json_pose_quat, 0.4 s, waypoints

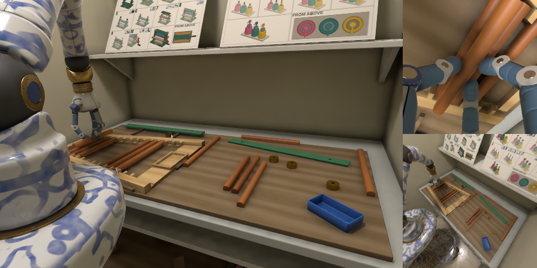R 463 322 873, -1 -1 -100, 1 100 -1, 21, tips 0 -19 147, 15 10 146, -15 10 146. Base. Camera -128 -398 1147, 84 43 -32, 44 -90 -5
{"arm": {"position": [0.463, 0.322, 0.873], "rotation": [0.003, -0.006, -1.000, 0.004], "gripper": 0.021, "thumb": [0.000, -0.019, 0.147], "index": [0.015, 0.010, 0.146], "middle": [-0.015, 0.010, 0.146]}, "base": [0.000, 0.000, 0.000]}

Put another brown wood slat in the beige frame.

{"arm": {"position": [0.467, 0.403, 0.853], "rotation": [0.000, -0.005, -1.000, 0.000], "gripper": 0.006, "thumb": [0.000, -0.015, 0.145], "index": [0.014, 0.008, 0.146], "middle": [-0.014, 0.008, 0.146]}}
